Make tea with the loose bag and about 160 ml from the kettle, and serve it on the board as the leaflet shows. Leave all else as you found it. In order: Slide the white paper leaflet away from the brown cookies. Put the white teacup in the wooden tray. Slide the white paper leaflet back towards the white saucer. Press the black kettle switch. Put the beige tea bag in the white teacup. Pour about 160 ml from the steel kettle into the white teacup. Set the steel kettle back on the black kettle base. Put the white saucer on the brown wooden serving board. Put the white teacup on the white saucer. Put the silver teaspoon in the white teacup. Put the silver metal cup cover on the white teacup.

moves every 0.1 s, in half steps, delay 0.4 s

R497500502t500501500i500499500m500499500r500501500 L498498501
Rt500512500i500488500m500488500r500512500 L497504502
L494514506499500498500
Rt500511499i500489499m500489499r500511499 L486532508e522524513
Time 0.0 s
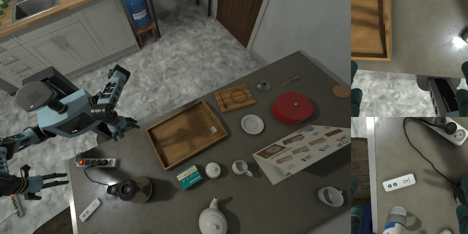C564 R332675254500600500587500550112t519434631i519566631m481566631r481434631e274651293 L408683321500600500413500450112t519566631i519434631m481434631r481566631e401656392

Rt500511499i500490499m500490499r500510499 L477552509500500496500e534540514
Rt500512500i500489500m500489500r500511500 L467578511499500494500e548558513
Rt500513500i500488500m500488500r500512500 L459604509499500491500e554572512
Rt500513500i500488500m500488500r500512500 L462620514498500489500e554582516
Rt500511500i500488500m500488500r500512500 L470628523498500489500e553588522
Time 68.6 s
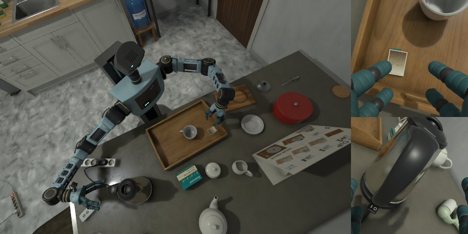C564 R372714245595532502524436427112t519434631i519566631m481566631r481434631e329723316 L527728344474594480437499577040t519528631i519472631m481472631r481528631e524699425

R499506503
hold
hold
hold
hold
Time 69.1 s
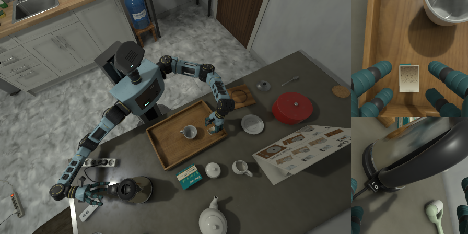C564 R371722246594534497528419449112t519434631i519566631m481566631r481434631e329727320 L526731338474595483446500584040t519528631i519472631m481472631r481528631e523699419

hold
R508502502
R520506502500498500500
R539514502500494500500
R555520502502490499500
R566522500502490499500
R568522501502490499500
R565516503
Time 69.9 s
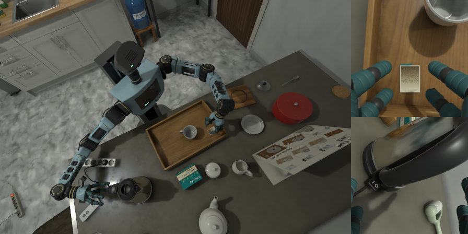C564 R373723246594535498529419450112t519434631i519566631m481566631r481434631e330727319 L526731338474595483445500584040t519528631i519472631m481472631r481528631e523699419

R556510504
R544510504
R533512504
R518514503
R508514502
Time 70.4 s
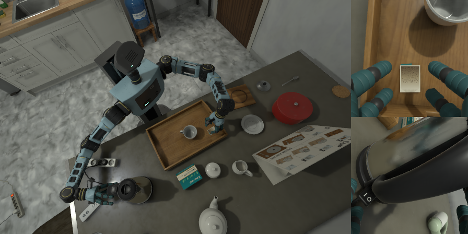C564 R385727246594534504532419451112t519434631i519566631m481566631r481434631e331728318 L526731338474595483445500584040t519528631i519472631m481472631r481528631e523699419

R497506502r500499500
R486496504497500499500i500499500e503506501
R467484504
R450474502
R430466500
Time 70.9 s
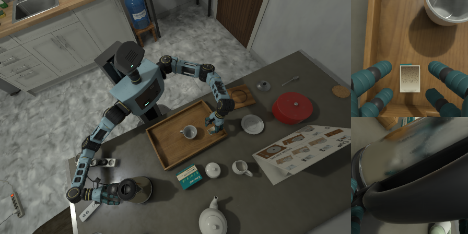C564 R390729246594534504532419450112t519434631i519567631m481566631r481435631e331729318 L526731338474595483445500584040t519528631i519472631m481472631r481528631e523699419

R420462499
R426466501
R440472501
R463482501
hold
